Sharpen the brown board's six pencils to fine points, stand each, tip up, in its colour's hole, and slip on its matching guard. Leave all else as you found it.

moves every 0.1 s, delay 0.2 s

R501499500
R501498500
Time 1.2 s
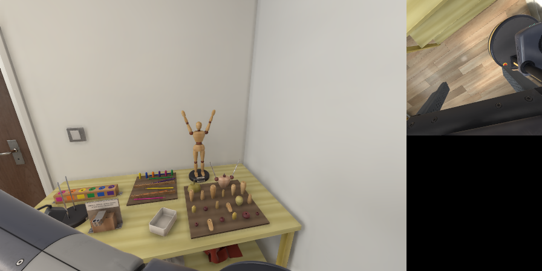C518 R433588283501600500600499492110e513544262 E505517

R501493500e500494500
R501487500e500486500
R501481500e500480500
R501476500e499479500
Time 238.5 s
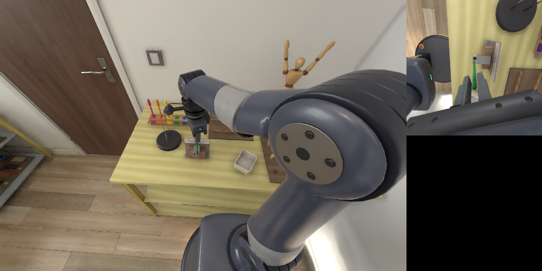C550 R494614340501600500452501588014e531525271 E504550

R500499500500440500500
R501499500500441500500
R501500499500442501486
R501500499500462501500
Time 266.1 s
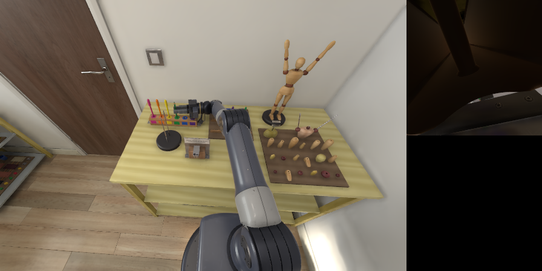C550 R461636410401499490510500401019e529594343 E504550

R541490505508500495500
R551493507516501489500
R557497508527501481500
R558501510536499475500
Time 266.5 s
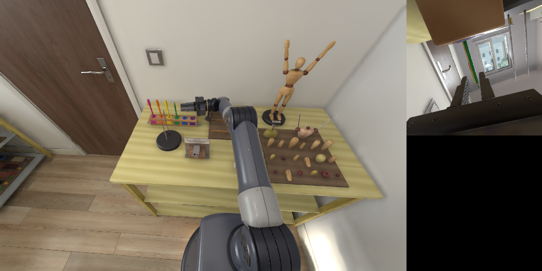C550 R476632412401506490510508401022e538588342 E504550

R562503511541495470500
R562505511540492468500
R564505512540488466500
R563505512537485465500
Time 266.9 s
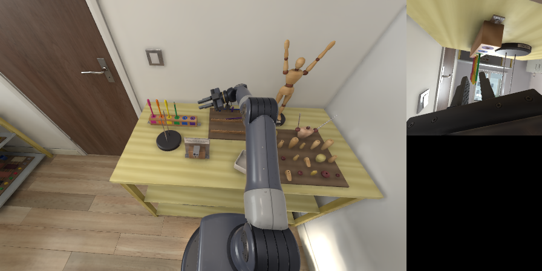C550 R502633417411546501526551418022e547574336 E504550

R564505513534483464500
R567505513532481461500
R567506514529479460500
R565506514525478459500
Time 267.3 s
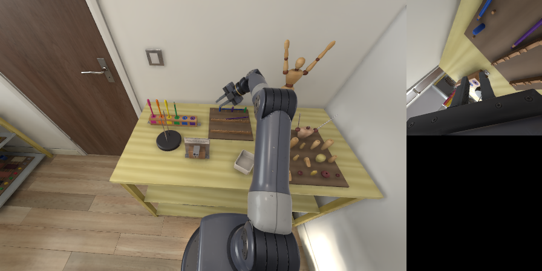C550 R534636423449583522577555468022e551564330 E504550

R563509514519480463500
R558511514514483468500
R543519512508489479500
R526524510504495490500
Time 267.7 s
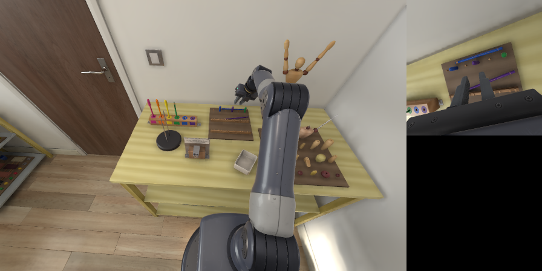C550 R562640429489592538599509506022e553560327 E504550

R512520507501499497500
R503511503
R499504500
hold
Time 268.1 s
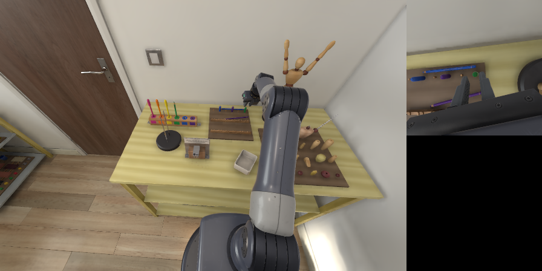C550 R569647432495591541599500511022e555565330 E504550

hold
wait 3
R499500499
hold
hold
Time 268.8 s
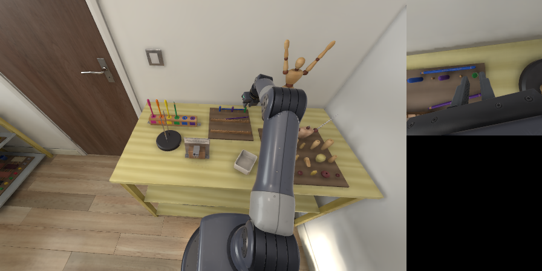C550 R568648432496591541599500511022e554566330 E504550

hold
R500501500501500500500
R500504501
R500509502
R500512503501501499500
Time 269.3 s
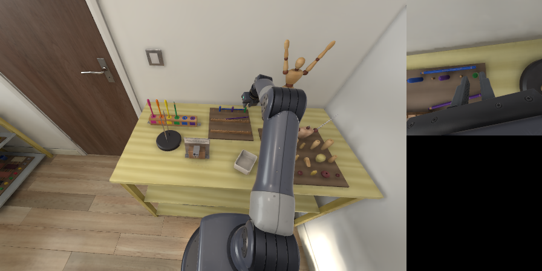C550 R568649432496591541599500511022e554566331 E504550

R500513504
R500512503500500500500
R500510502
R500506501
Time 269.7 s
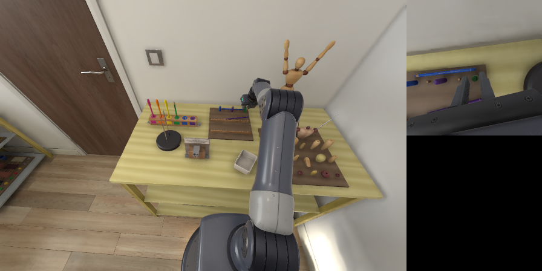C550 R568655434497591542599499510022e554570333 E504550

hold
R500500499
R500499499500500500487
hold
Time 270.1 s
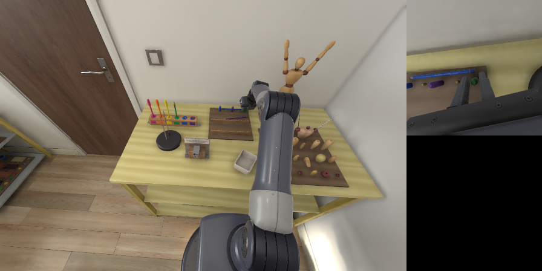C550 R568657434496591542599499510022e555571334 E504550

hold
hold
hold
R500499499500500500497
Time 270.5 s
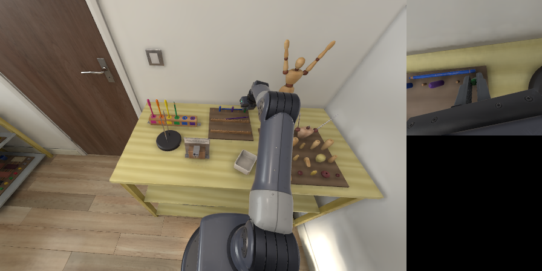C550 R568657434496591541599499510012e555571334 E504550

R500499499500500500497
R500499499501500500497
R501499499501500500497
R501499499500500500497
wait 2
R500495499
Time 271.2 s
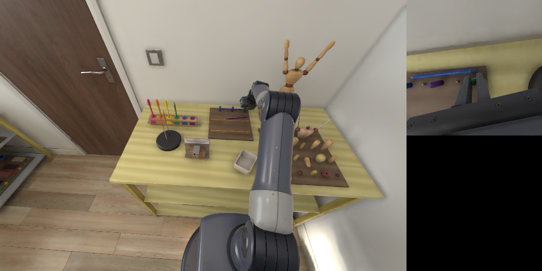C550 R568657435496591542599499510012e555571334 E504550

R500490499
R500482499
R498475499
R490467497500499500500
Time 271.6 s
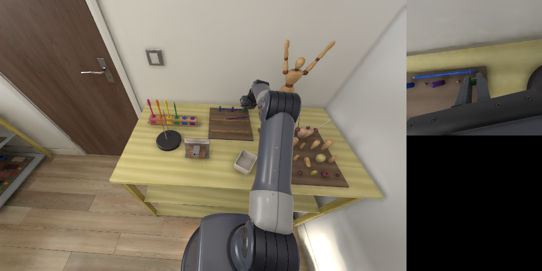C550 R568654434496591542599499510012e554569333 E504550

R479464495499497500500
R465465491499493500500
R454470488498489499500
R448473487497485499500
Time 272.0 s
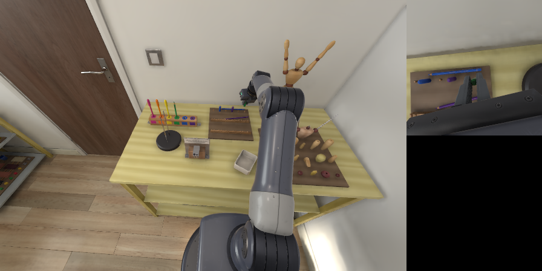C550 R562640433495591541599499514012e550562328 E504550

R447475487498482499500
R446476487498481500500
R444476486498481500500
R444478486499481500500
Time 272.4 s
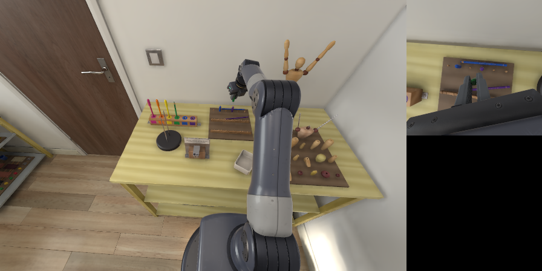C550 R539629428488592536593498536012e541555324 E504550

R444478486499481501500
R445480486499481501500
R444481486500481501500
R444481486501482502500
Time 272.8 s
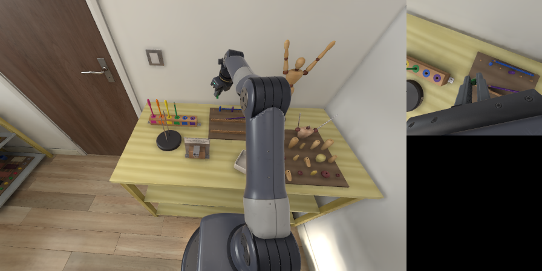C550 R514620423478593529579500561012e533553322 E504550

R445482486501482502500
R444483486502482503500
R444485486502483503500
R445489486502486502500
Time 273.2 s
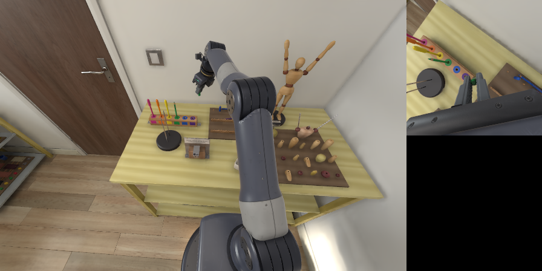C550 R489612418469592522558500581012e524554322 E504550

R447494487501489502500
R462505490501494502500
R480516494500498501500
R493515497
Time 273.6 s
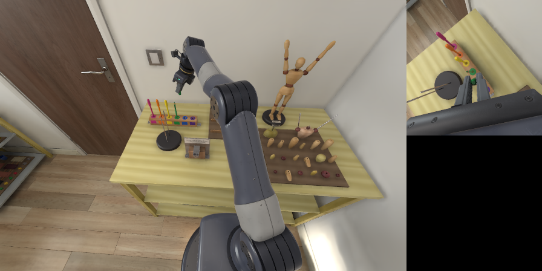C550 R466609413462591518542500591012e515558322 E504550

R498510498
R501504499
hold
hold
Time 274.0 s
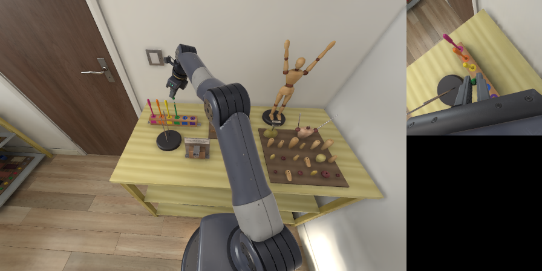C550 R462615412462591517541500591012e514558322 E504550

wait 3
R502498499
hold
R502498498
hold
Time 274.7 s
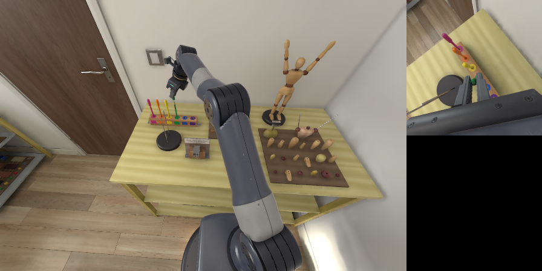C550 R462615412461591517541500591012e514558322 E504550

hold
R501499499
R501500499
R501502497501499500500
R500504497
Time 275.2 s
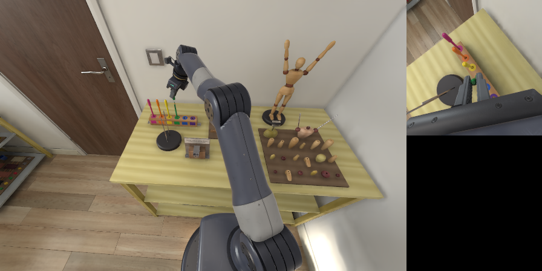C550 R463615412461591517541500591012e514558322 E504550

R500504498
R501505499
R502505499
R501504499
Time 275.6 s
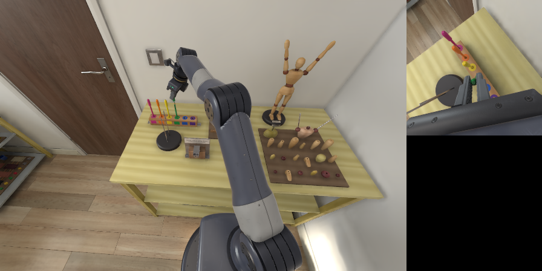C550 R462618411461591518540499592012e514558322 E504550

R501504499
R501504499
R501505499
R501505498
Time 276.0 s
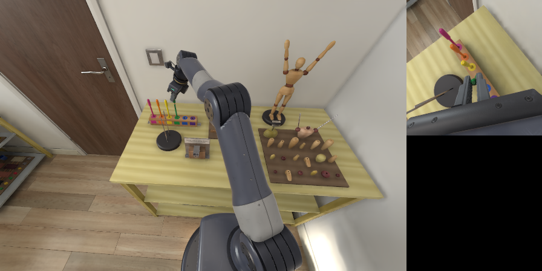C550 R462620411461590518540499592012e514558322 E504550

R501507498
R501507499
R501507499
R501507499
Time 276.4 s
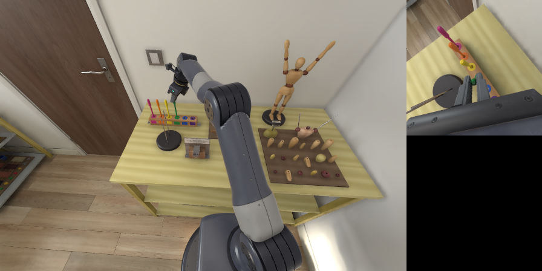C550 R462622411461590518540499592012e514558322 E504550

R501507499
R501507499
R501507499
R501508498
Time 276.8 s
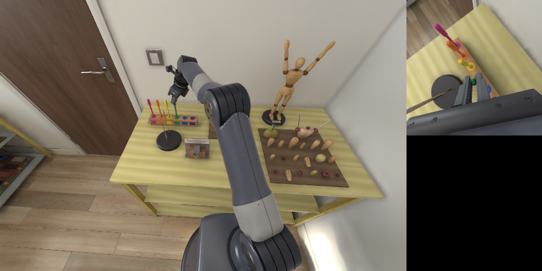C550 R462624411461590518540499592012e514558322 E504550

R501508498
R501506499
hold
hold
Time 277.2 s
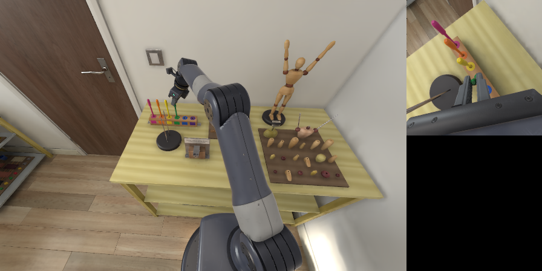C550 R462626411461590518540499592012e514559323 E504550

R501502499
R501500499499500499510
hold
hold
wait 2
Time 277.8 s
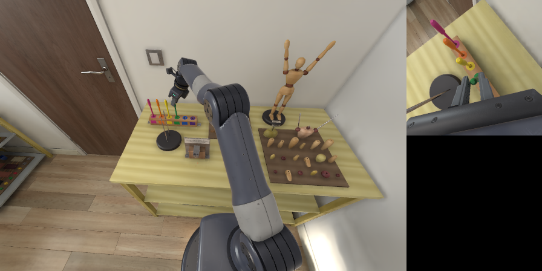C550 R462626411462591517540500592022e514559323 E504550

hold
R502494498
R504489498
R510481498500501500500
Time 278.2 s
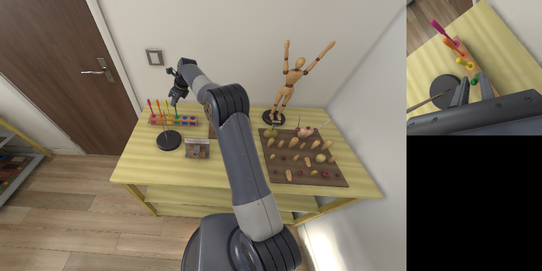C550 R462626411462591517540500592022e514559323 E504550

R517476498499503501490
R533481503496512501500
R548494510491522501500
R554504514487534502500
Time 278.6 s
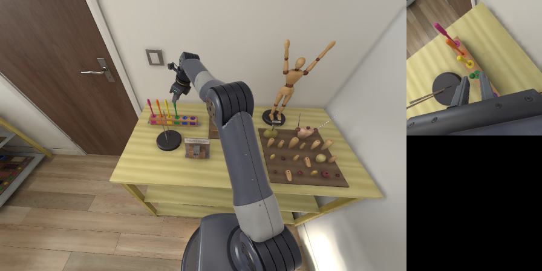C550 R468618411462591518544501590014e518555321 E504550

R554509515484544502500
R552511514484548503500
R553513514485550503500
R551514514487550503500
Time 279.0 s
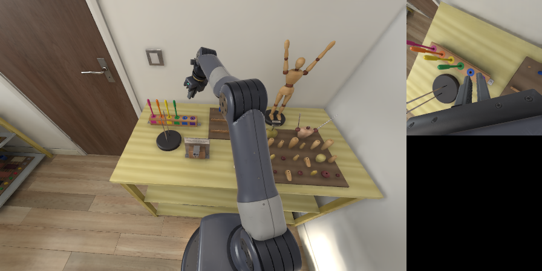C550 R494621418471594518589520542012e526557324 E504550

R552515515487551503500
R550516514489550503500
R550517515491551503500
R551518515492552503500
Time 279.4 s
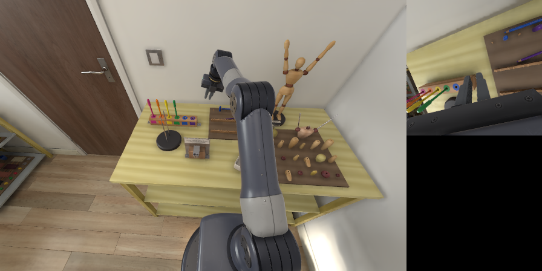C550 R513627423479596519594525476012e533562329 E504550

R550519516493552504500
R548520515494551504500
R547522515496548504500
R546526516498540503500
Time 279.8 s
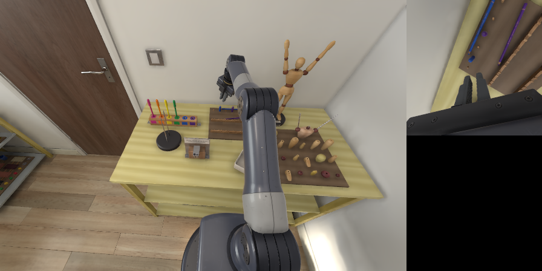C550 R535635430489598519547522415012e541571335 E504550

R539528515499528502500
R524528511499514501500
R510526507500505500500
R503519504
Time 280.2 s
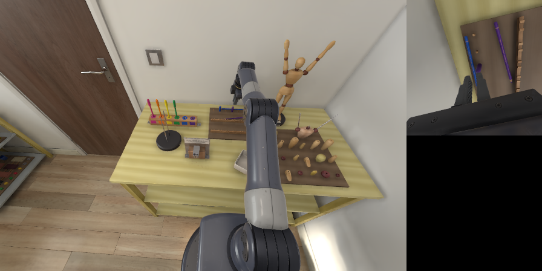C550 R553647437496598520497519402012e547587341 E504550

R501510502
hold
hold
hold
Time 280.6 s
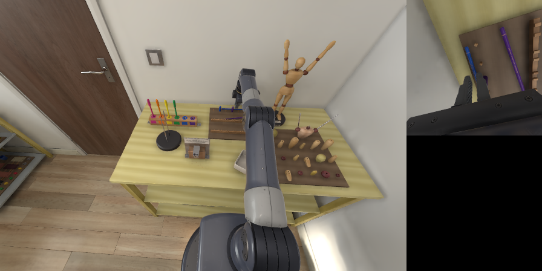C550 R554654438497598520495519402012e548592343 E504550

hold
hold
R499500499
hold
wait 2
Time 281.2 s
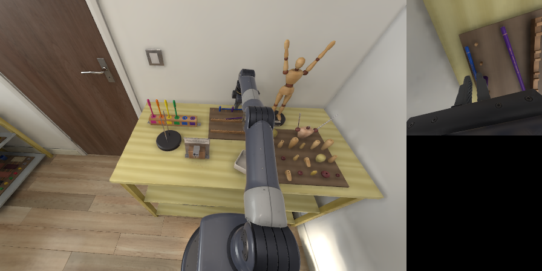C550 R554654438497598520495520402012e547591343 E504550

R501500499
R501502499501500500500
R501504499
R501505499
R501505500
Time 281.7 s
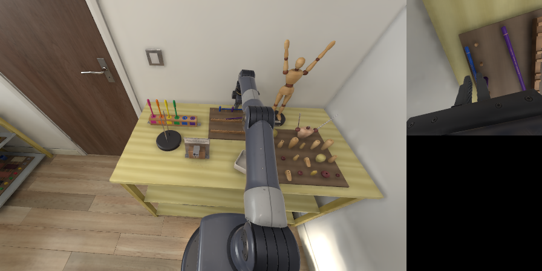C550 R554656438497598520495520402012e547591343 E504550

R500504500
R500504500
R500505500
R500505500
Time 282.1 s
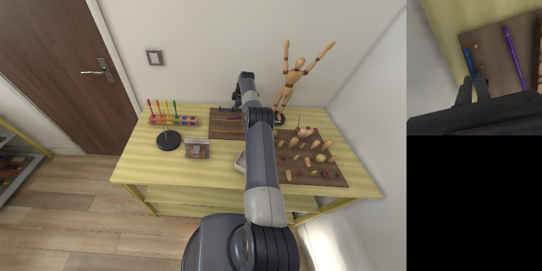C550 R554658439497598520495520402012e547592343 E504550

R500504500
R500505500
R501505500
R501504500
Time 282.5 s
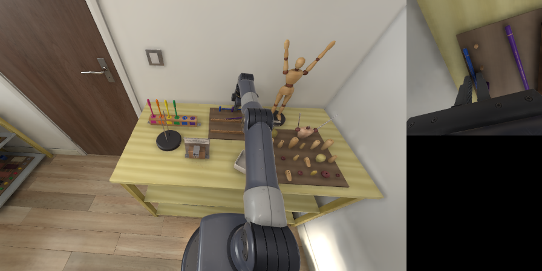C550 R554660439497598521495520402012e547595344 E504550

R500499499
hold
hold
hold
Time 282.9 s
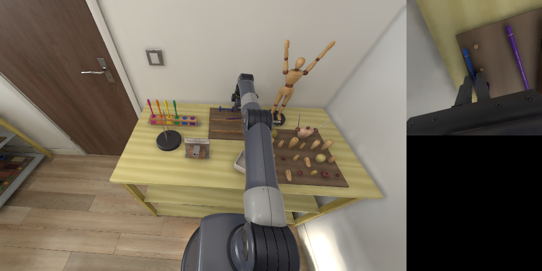C550 R554660439497598520495520402012e547595344 E504550

hold
hold
R501500500
hold
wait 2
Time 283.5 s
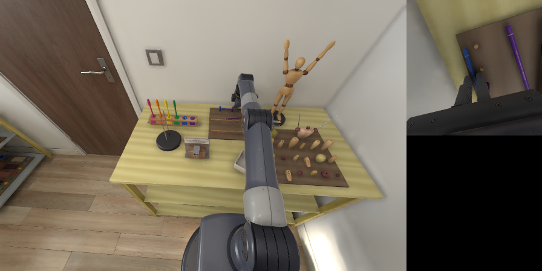C550 R554660439497598520495520402012e547595344 E504550

R501500499500500500488
hold
hold
hold
R500500499
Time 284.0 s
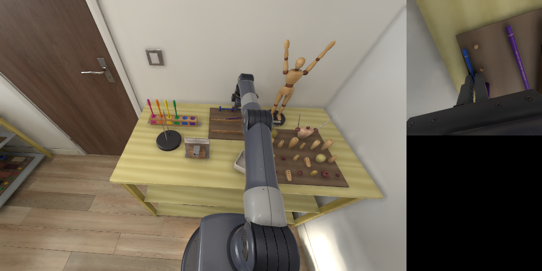C550 R554661440497598520495520402006e548596344 E504550

hold
hold
R500496498
R500490497
R500481496
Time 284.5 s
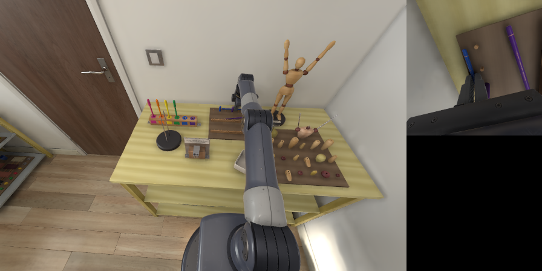C550 R554660439497598520495520402006e548595344 E504550

R499474492
R494468483500496501500
R487465474500490503500
R481466465500479506500
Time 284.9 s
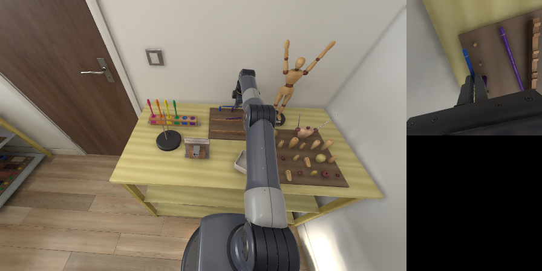C550 R553650436496598520497520402006e547583340 E504550

R477469460500468508500
R475471457503460511500
R475474458506456513500
R475475458510454514500
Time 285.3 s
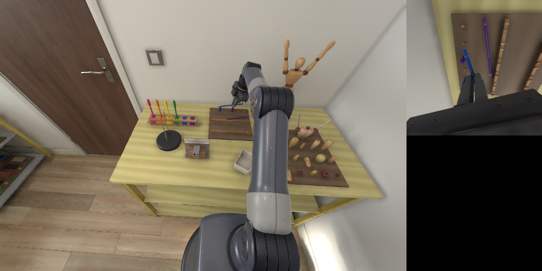C550 R542636418473595516543527414006e547561329 E504550

R474475459513455515500
R474475459516457516500
R475476459519459517500
R474476457522460518500
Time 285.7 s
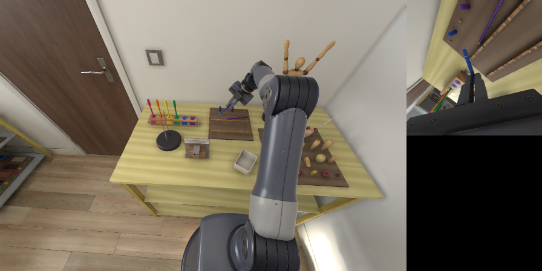C550 R532626402448585509574550456006e549550318 E504550

R474476457525462519500
R475476459528465520500
R476477459530468521500
R476478458532471521500
